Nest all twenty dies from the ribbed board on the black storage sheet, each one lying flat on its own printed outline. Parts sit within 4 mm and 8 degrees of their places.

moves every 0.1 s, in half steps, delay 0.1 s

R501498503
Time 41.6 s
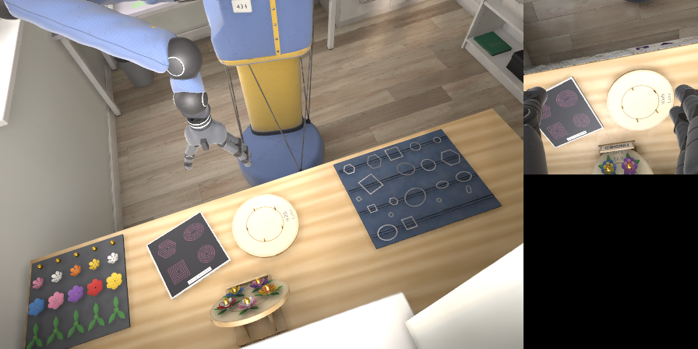C558 R439705393500600499600500504152t500408677i515590678m485590678e346585438

hold
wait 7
R504500502500498500500t500501500i500499500m500499500
R504516502500490500500t500509500i500491500m500491500
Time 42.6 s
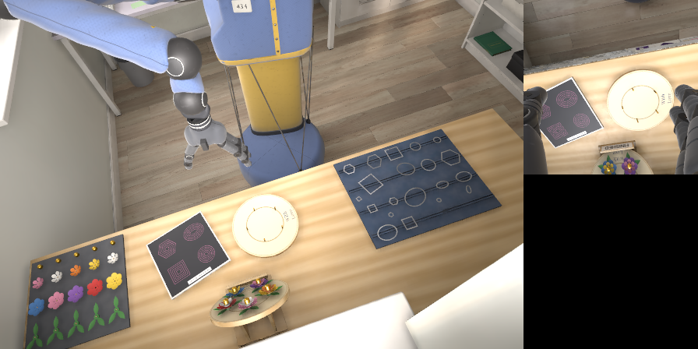C558 R439705393501600500600499505152t500408677i515590678m485590678e345585437

R501530503500484500500t500512500i500488500m500488500
R501524503500488500500t500511499i500489499m500489499
R501508503t500508499i500490499m500490499
Rt500506500i500489500m500489500
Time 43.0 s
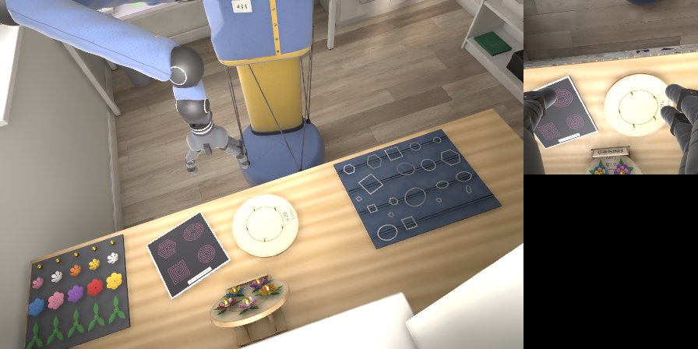C558 R439710392501600500599499513130t500422676i515575678m485575678e346587436

Rt500506500i500488500m500488500
Rt500506500i500488500m500488500
Rt500507500i500488500m500488500
R504496502t500508500i500488500m500488500
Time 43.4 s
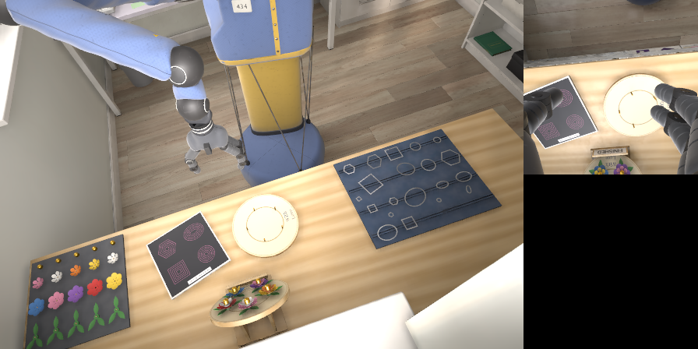C558 R439710393501600500599499512108t500430677i515560678m485560678e346587436

R505494502t500509500i500488500m500488500
Rt500509500i500488497m500488497
Rt500509500i500488492m500488492
R501498503t500509500i500487486m500487486
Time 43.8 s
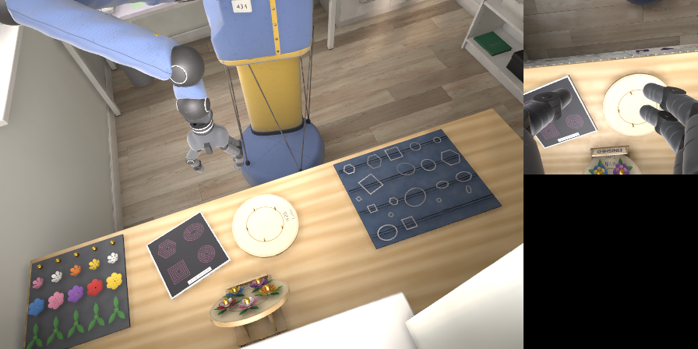C558 R440709393501600500599499512081t500441677i515545675m485545675e346587436

Rt500510500i500488486m500488486
Rt500510497i500489490m500489490
Rt500512490i500490495m500490495 B502507500
Rt500512485i500491498m500491498 B504518501
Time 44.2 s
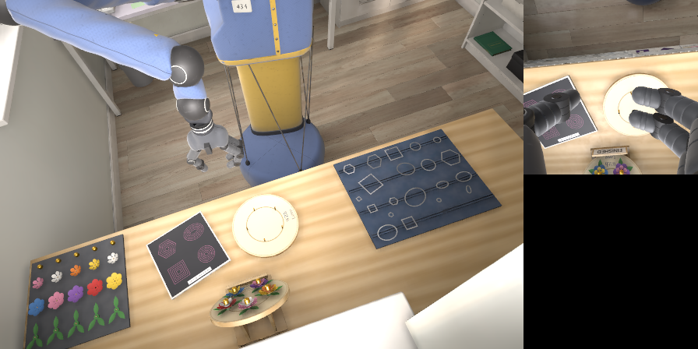C558 R440709393501600500599499513053t500454673i515530660m485530660e347587436

Rt500512486i500488500m500488500 B507530501
Rt500510491i500495500m500495500 B510541501
Rt500508496i500495500m500495500 B513550501
Rt500506499i500497500m500497500 B514558502
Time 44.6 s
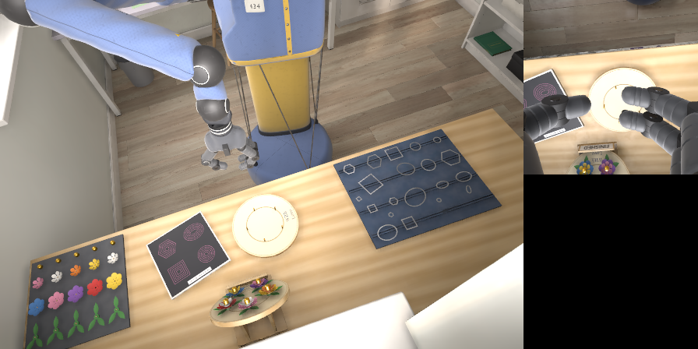C558 R458709389501600500599499513030t500469659i515521660m485521660e365587431

Rt500505500 B515562502
Rt500507500 B515564502
Rt500506500 B515561502
Rt500506500 B514558502
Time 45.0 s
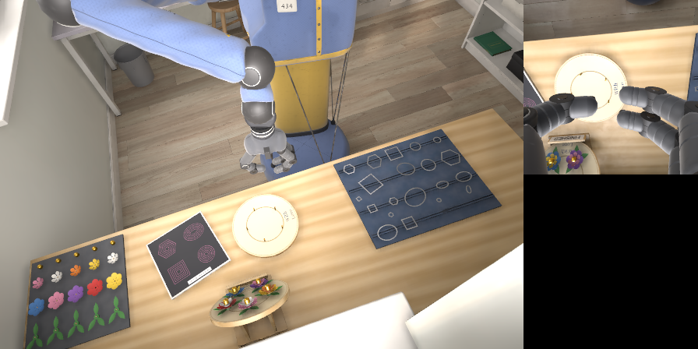C558 R486709384501600500599499513020t500476659i515518660m485518660e391587426

Rt500501500 B512551502
Rt500503499i500497499m500497499 B509540502
Rt500502500i500499500m500499500 B507529501
Rt500504499i500498499m500498499 B504516500
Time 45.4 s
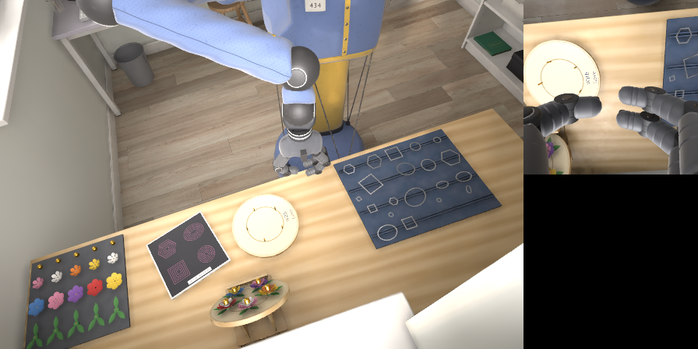C558 R503709381500600500599500514015t500479658i515517660m485517660e406587423

Rt500501500i500501500m500501500
hold
hold
hold
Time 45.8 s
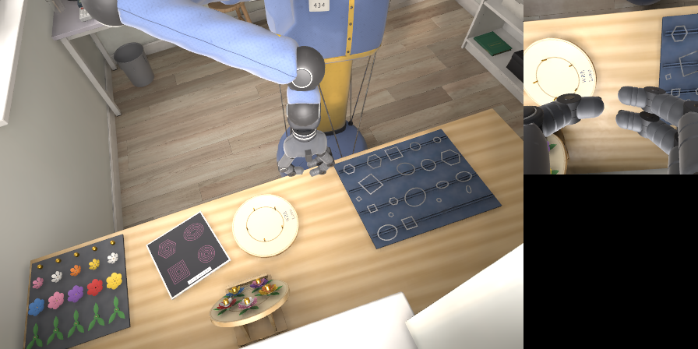C558 R505709380501600500599499514014t500481658i515517660m485517660e410587423

hold
hold
hold
hold
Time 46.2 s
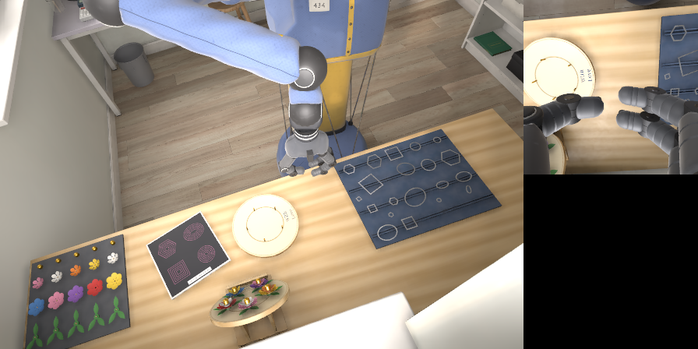C558 R505709380501600500599499514014t500481658i515517660m485517660e411587422

R514498502
R534498502
R561500501
R581502501500498500500e565500465
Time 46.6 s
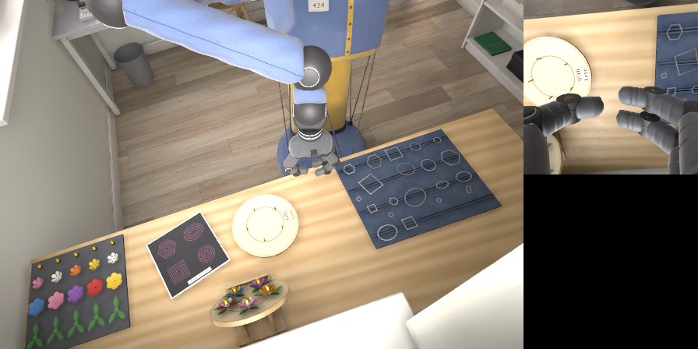C558 R512709380501600500599499514014t500481658i515517660m485517660e416587419

R598504500500496500500e581500459
R607506499500494500500e588504458
R609512500498494499500e592510460
R607516499498496499500e591514462
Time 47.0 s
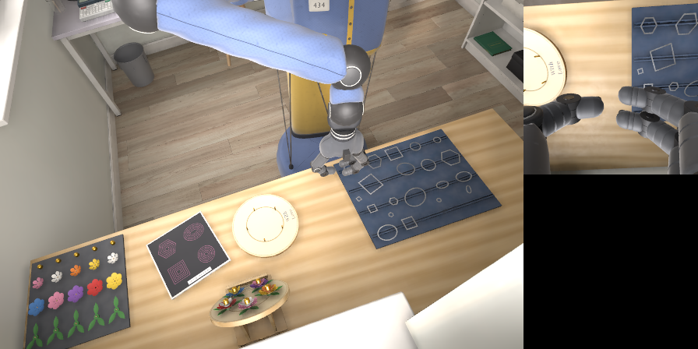C558 R533712379500600500599500517014t500481658i515517660m485517660e436587410

R607518499499496497500e592518464
R607520499499494497500e591522468
R605526500e594526471
R605528500498494499500e593528473
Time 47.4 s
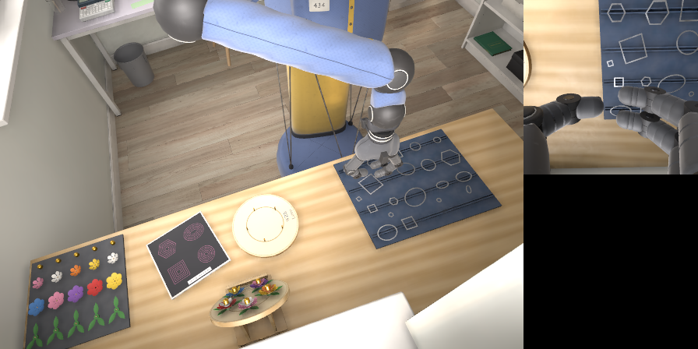C558 R553716379501600500598499520014t500481658i515517660m485517660e451589405

R605534500e596532475
R603538500499494497500e595536478
R601542499499494497500e593540482
R598544500e593540487
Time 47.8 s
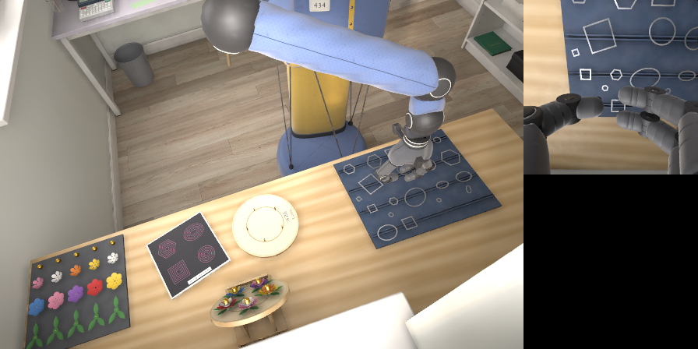C558 R578725378501600501597499525014t500481658i515517660m485517660e478597399

R598548502498496499500
R594552500498494499500
R591558501499494497500
R585560500499494497500
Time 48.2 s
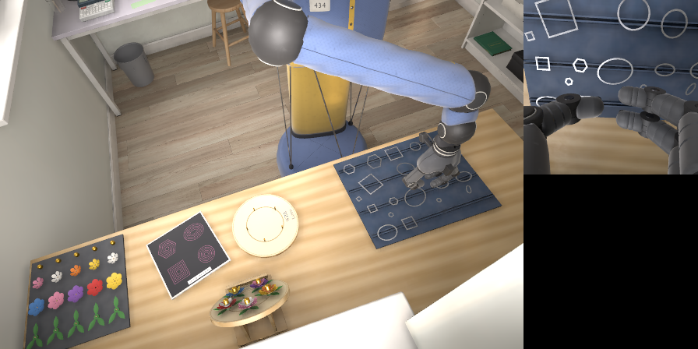C558 R598736377501600501596499528014t500481658i515517660m485517660e498607397

R578560502e582552501
R568558499498496499500e575548504
R552554501498496499500e557546503
R537546501499496497500e539540502
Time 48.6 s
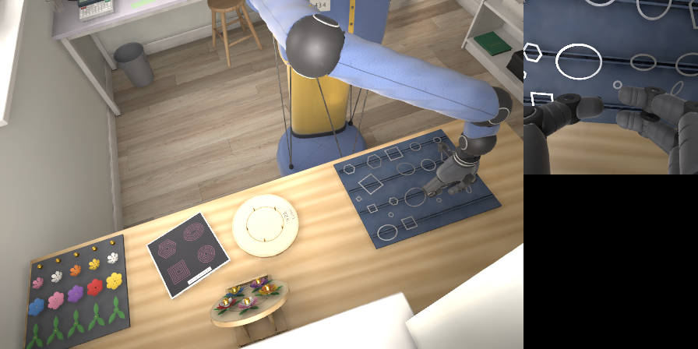C558 R612749377501600501595499531014t500481658i515517660m485517660e514616397

R519534502e520528500
R506520501e510524498
R502510501498500499500
hold
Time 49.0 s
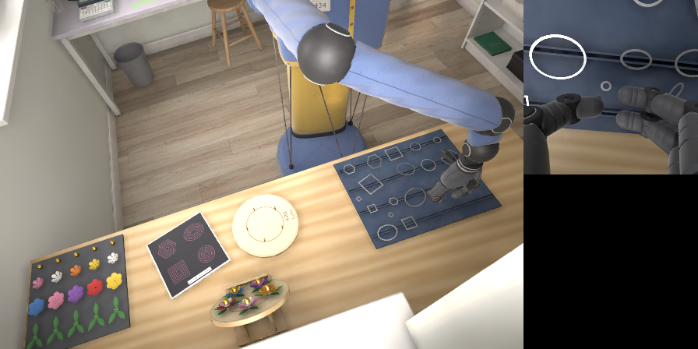C558 R615755377502600501595498532014t500481658i515517660m485517660e517620397

hold
hold
R499508502
R497518501
R497524501
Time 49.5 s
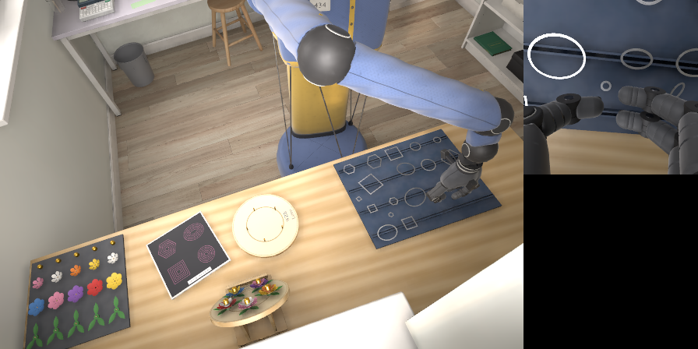C558 R615756376502600501595498532014t500481658i515517660m485517660e517622397

R497522501
R497520501
R497518501
R497514501
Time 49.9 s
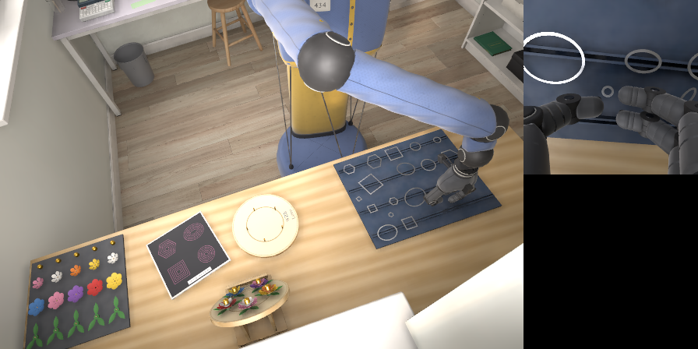C558 R614761376502600501595498532014t500481658i515517660m485517660e517625396

R497512501
R497510501
R497508501
hold
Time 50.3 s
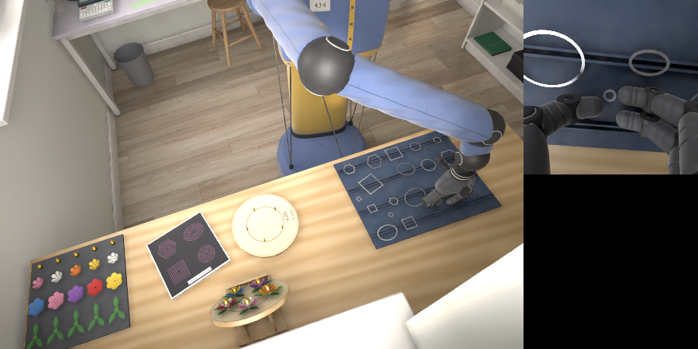C558 R614764376502600501595498532014t500481658i515517660m485517660e517627396

hold
R501498503
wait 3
Rt500505500i500495500m500495500
R501500503
hold
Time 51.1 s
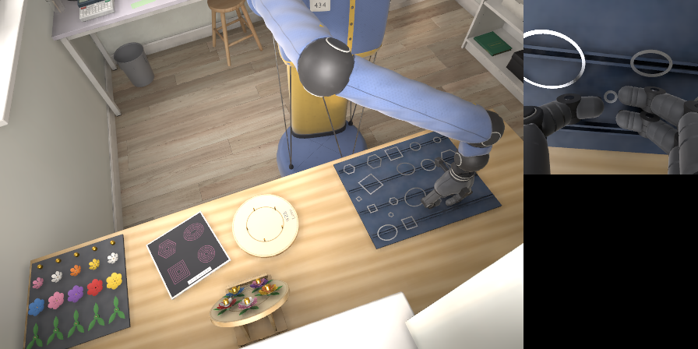C558 R614765376502600501595498532013t500482658i515517660m485517660e517627396

Rt500499500i500500501m500495500
hold
Rm500495500
Rt500501500i500499499m500501500
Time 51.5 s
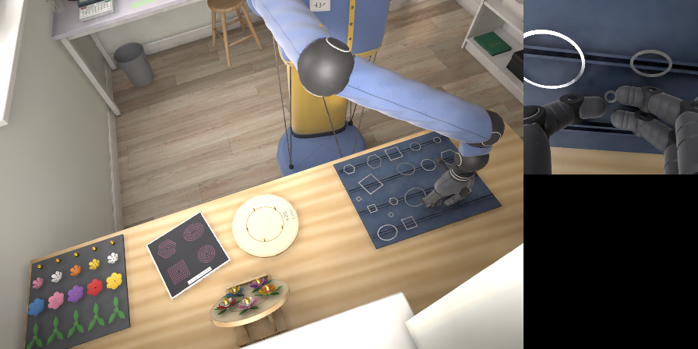C558 R614765376502600501595498532006t500483658i515514660m485510660e517628396

Rt500502500i500498499m500500499
hold
hold
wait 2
R499494502
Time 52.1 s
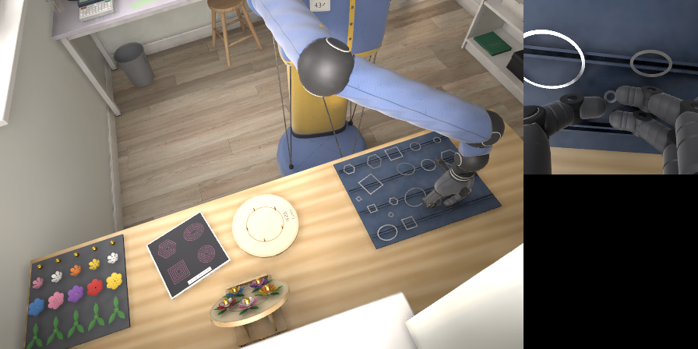C558 R614765376502600501595498532006t500484658i515514660m485509659e517628396

R499486502
R501480503e501486503
R501480503
R501484503
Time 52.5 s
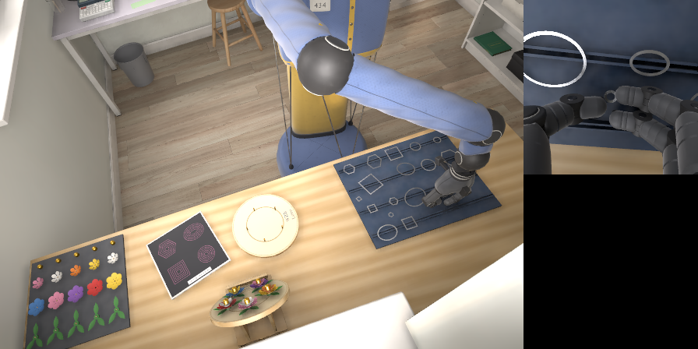C558 R614762376502600501595498532006t500484659i515514660m485509659e517625396

hold
R500498500
hold
hold
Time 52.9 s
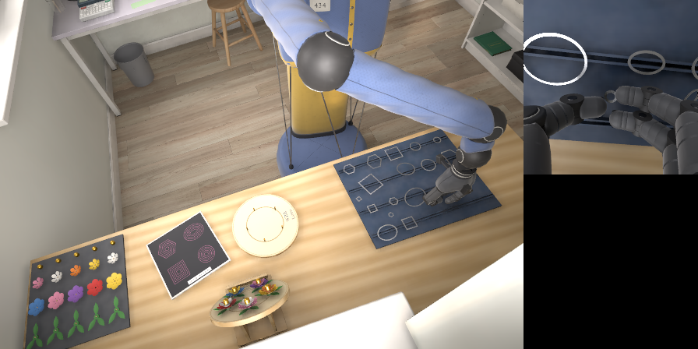C558 R614761376502600501595498532006t500484659i515514660m485509659e517624396

R493486501
R479476497
R451472492
R423478486500498500500
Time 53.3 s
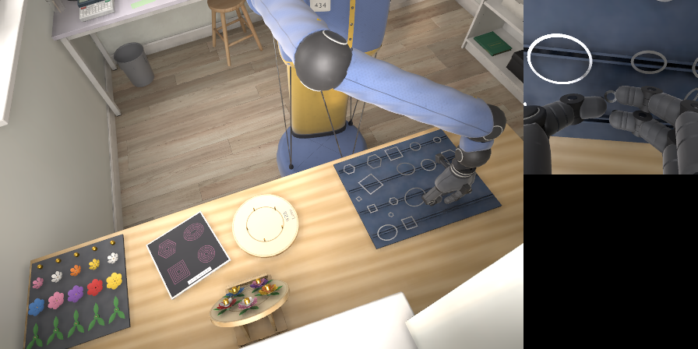C558 R610758375502600500595498532006t500484659i515514660m485509659e511621396

R401482481e414476486
R391488480502496501500e409478488
R390492482502496501500e406482491
R393496481502496501500e407488494
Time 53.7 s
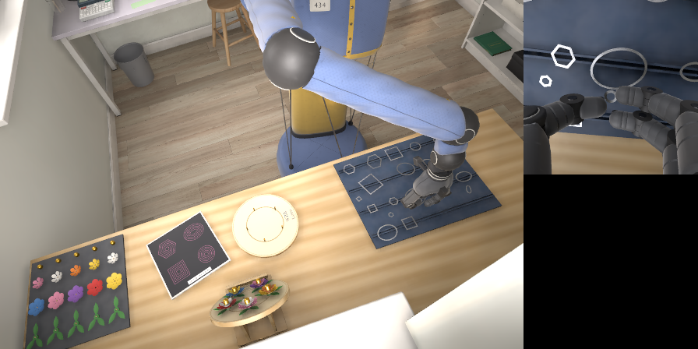C558 R589755371502600500594498534006t500484659i515514660m485509659e491616393

R391494478e405488497
R391496480499496502500e412490501
R391496480499496502500e411490504
R391496480502496501500e412490507
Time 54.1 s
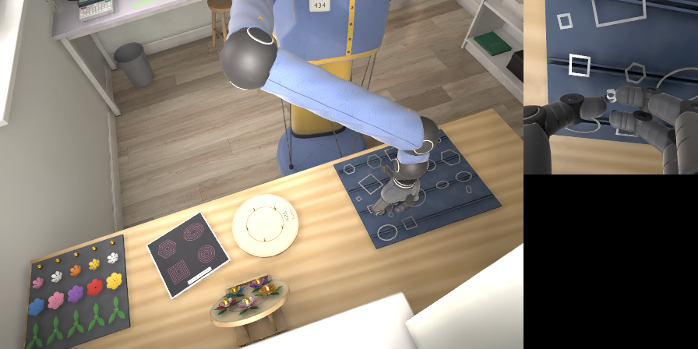C558 R566755367502600500593498537006t500484659i515514660m485509659e471613394

R391496480502496501500e413492510
R391494480e411492513
R390496482499496502500e414492517
R391494480e405510517
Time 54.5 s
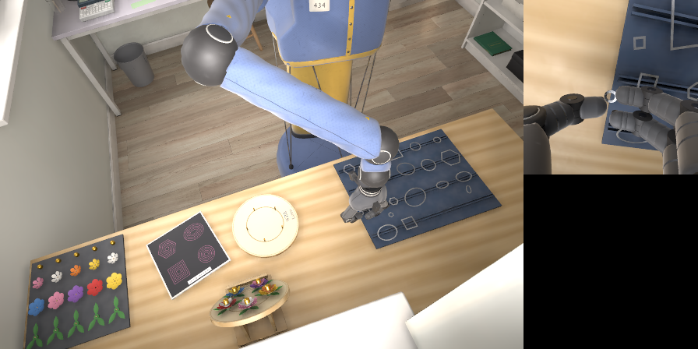C558 R542754363502600501592498539006t500484659i515514660m485509659e451610397

R391494480500496500500e398526518
R389498479502496501500
R391496480
R391494480499496502500
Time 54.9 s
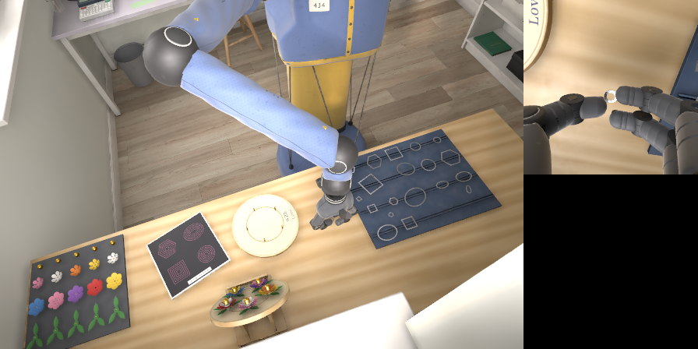C558 R518754358502600501591497542006t500484659i515514660m485509659e430613403

R393494481499496502500e415524530
R393496481499496502500e416530531
R391498480502496501500e426516533
R393496479500496500500e428522534
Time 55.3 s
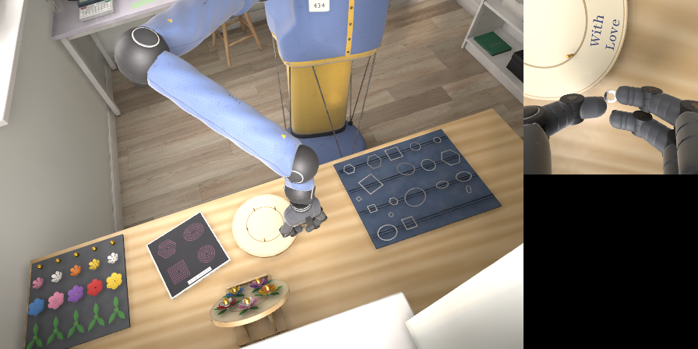C558 R497754354502600501590498544006t500484659i515514660m485509659e416615408

R393496479499496502500e425532537
R390498482
R393498481499496502500
R393496479e445520535
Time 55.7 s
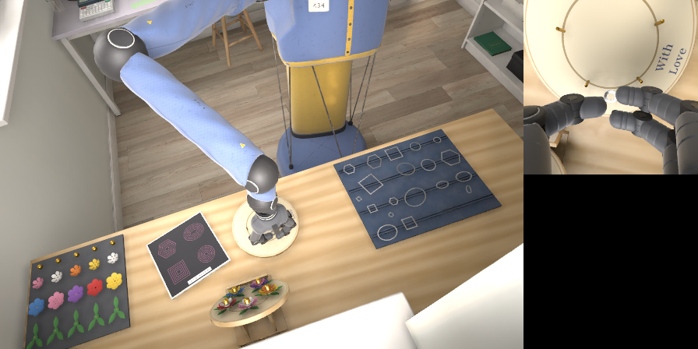C558 R470754349502600501588498547006t500484659i515514660m485509659e397620419

R393496481500496500500e445532535
R393498481
R388500481499496502500
R393502481499496502500
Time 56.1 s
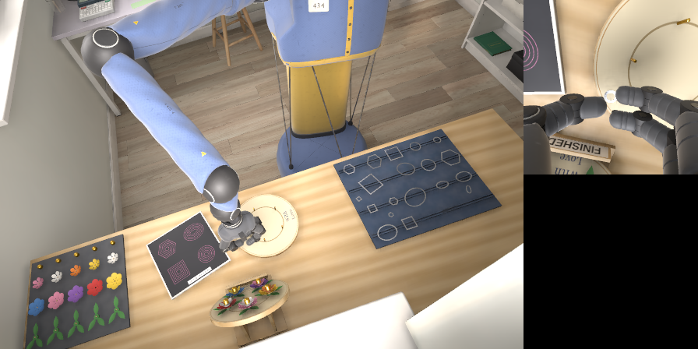C558 R447754345502600501587497549006t500484659i515514660m485509659e386624427

R399508482499496502500
R410514482499496502500e475530517
R425516487t500502499i500498500e483534510
R440516491
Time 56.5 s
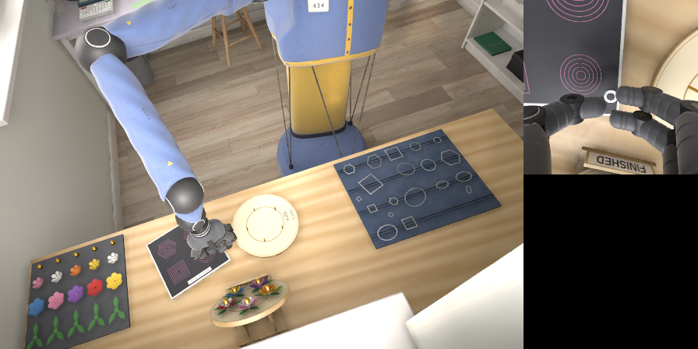C558 R426756341502600501585497552006t500484659i515514660m485509659e380628432

R465516495
R486514498
R497508501
hold
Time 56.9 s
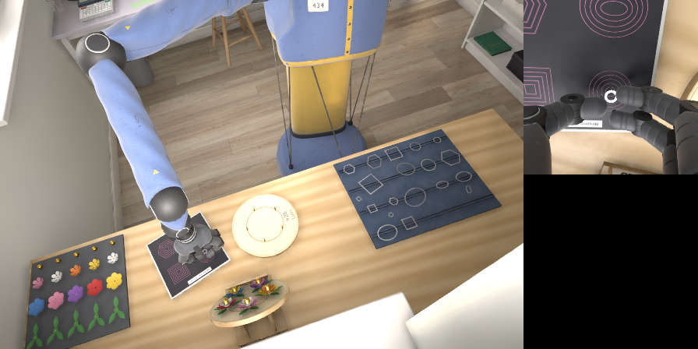C558 R419760340502600501585498552005t500484658i515515661m485509659e380631432

hold
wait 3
R504496502
hold
hold
